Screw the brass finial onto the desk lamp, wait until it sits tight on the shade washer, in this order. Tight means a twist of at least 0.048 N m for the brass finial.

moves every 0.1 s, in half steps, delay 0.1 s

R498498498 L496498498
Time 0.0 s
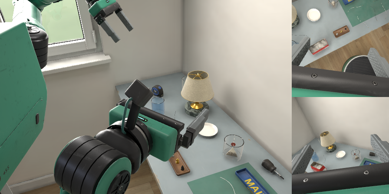C532 R511565345556511582582509443110e449642273 L480564450554582482468500405110e377540513

B504503496
B514512486
B525520475
R510504505 L512504505 B530523470
B525520475
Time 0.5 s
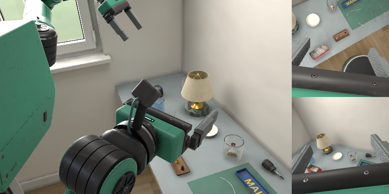C532 R519565343561512579578509438110e453642276 L494564450553582478462500408110e396540520

B514511486
hold
hold
hold
hold
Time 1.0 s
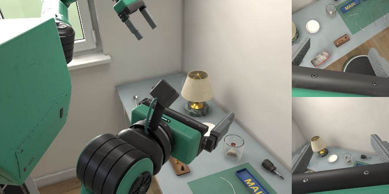C532 R520564341563511577577509436110e454642276 L498563449553582478460501409110e403540522

hold
hold
hold
hold
hold
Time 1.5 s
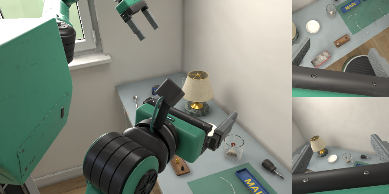C532 R522565342563511577577509437110e455642276 L500564450552582477460500409110e404540522

L506502498500498500460
L518510499500498502460
L532518498502496502460
L546524496502494504460
L560532495502492504476
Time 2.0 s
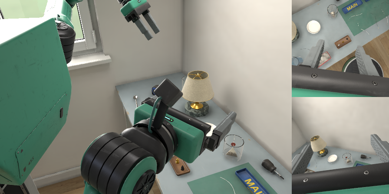C532 R523565342563512577577509436110e455642276 L507568450551583479462500407039e413540524

L572542496502490504500
L568552494504488506500
L559558491504486506500
L539568486504486504500
L519576483504488504500
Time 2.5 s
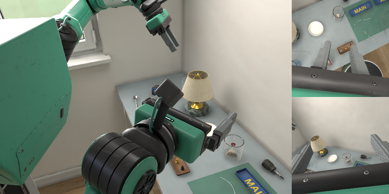C532 R523565342563512577577509436110e455642276 L524583448548587487473500404036e438549526

L499584478504488504500
L487590475504488504500
L481594475504488504500
L481596475504486504500
L479598473504486506500
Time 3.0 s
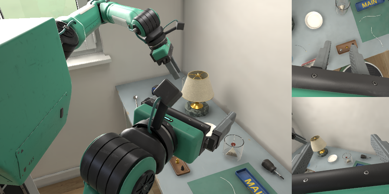C532 R523565342563512577577509436110e454642276 L522608442545589495484502401036e449559524

L479594475502488506500
L479594473502490504500
L479596473502490502500
L479596473500490502500e529564479
L479596473498490504500
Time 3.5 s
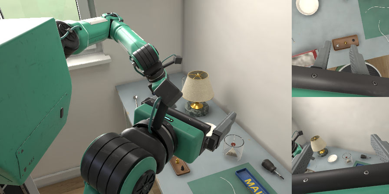C532 R523565342563512577577509436110e455642276 L518635435542591500494503400036e458576520

L481592475498490508500
L483594475497490514500
L491592478497490522500
L501590482497490528500
L515584489496492532500
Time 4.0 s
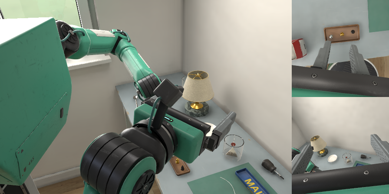C532 R523565342563512577577509436110e454642276 L515661430527596501503500400036e464594513

L522576493496492534500
L526562495498492530500e534538466
L526550497499494524500e534528468
L518532499499496516500e523520477
L510518499499498510500
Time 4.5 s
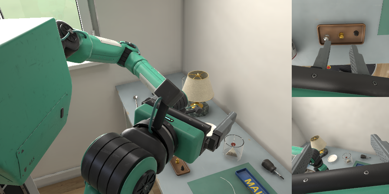C532 R523565342563512577577509436110e455642276 L522677429502600500510500400036e471603505

L504506498
L500500498
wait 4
L498496498
hold
hold
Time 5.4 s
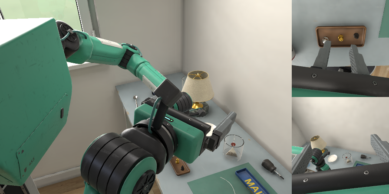C532 R523565342563512577577509436110e455642276 L523678429500600500510500400036e472604504

hold
L494506498500498500490
L492516498
L490532495
L488544495
L486550495
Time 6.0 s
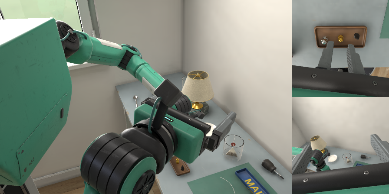C532 R523565342563512577577509436110e455642276 L522683428500600500511500401026e471607503

L490548495
L494540496500502500500
L496530498
L498518498500500500500
L498508500
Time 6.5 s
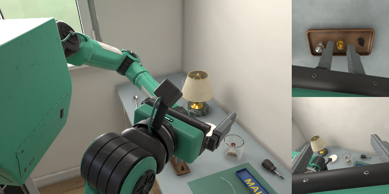C532 R523565342563512577577509436110e455642276 L520695427500600500510500400026e470611500

hold
hold
hold
L498498498500500500474
hold
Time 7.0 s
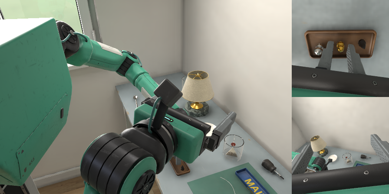C532 R523565342563512577577509436110e455642276 L520695428500600500510500401012e470611500

hold
hold
L498496500
L498490500
L500478500502498498500
L502466504502492496500
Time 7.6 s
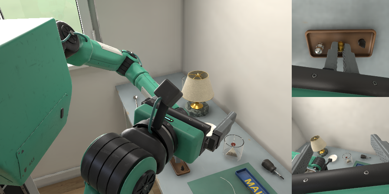C532 R523565342563512577577509436110e455642276 L520693428500600500511500401011e470610501

L505452510502484494500
L509440518503476490500
L513430529503466486500
L516424537503456482500
L520422543503450478500
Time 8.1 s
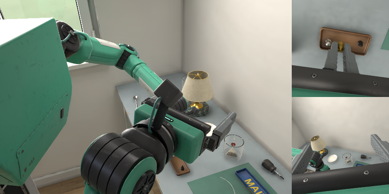C532 R523565342562512577577509437110e455642276 L524677434510599504537500407011e467603507

L522424547501446476500
L521428551499446474500
L525432555497446474500
L527438561495446476500
L529444568491446478500
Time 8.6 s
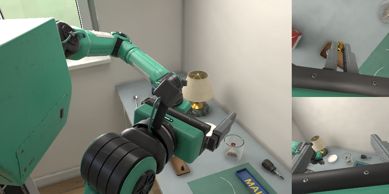C532 R523565342562511577577509437110e455642276 L531659449529595512576485437011e460590516

L528448574487446479500e475436527
L530452578485446483500e477432525
L532450582483444485500
L530450582481442489500
L530450582478442491500
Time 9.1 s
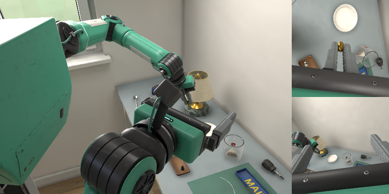C532 R523565342562512577577509437110e454642276 L539646470535592516593467486011e453572522

L530452582478444493500
L528452580478444497500
L526452577478444501500
L524454575478444507500
L522460573477446511500
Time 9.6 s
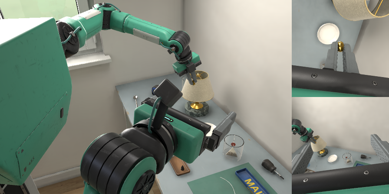C532 R523565342563512577577509436110e454642276 L547634492528595513585469542011e450562524

L522466571479446513500
L520474571481446515500
L520484571483448515500
L520494569485448517500
L519502563489454515500
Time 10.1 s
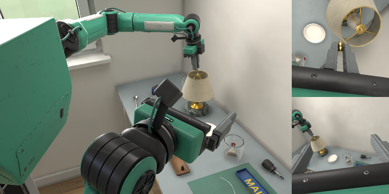C532 R523565342563512577577509436110e454642276 L554628512509600504556491583011e456572521

L515506553491462514500
L510506539495470510500
L505504522498482506500
L499500512500490504500
L498498504
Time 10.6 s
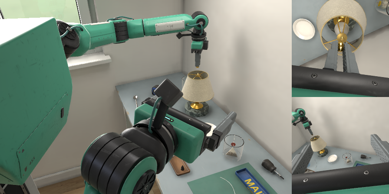C532 R523565342563512577577509436110e454642276 L557630522500600500534500594011e464579517

hold
hold
hold
L500504498
L500510500
L502520500
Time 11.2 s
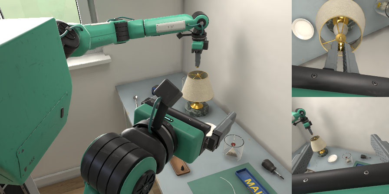C532 R523565342563512577577509436110e454642276 L558631522500600500534500594011e465580517

L504528498
L502528498
L500520498500500498500
L498512498
L498506498
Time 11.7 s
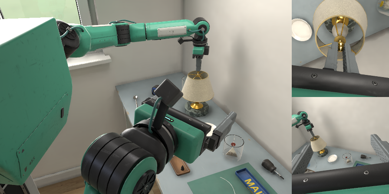C532 R523565342563512577577509436110e454642276 L559638522500600500534500594011e465582516

L496504498
L496504498
L498502500
L498502500500508500500
L498502500500544500500
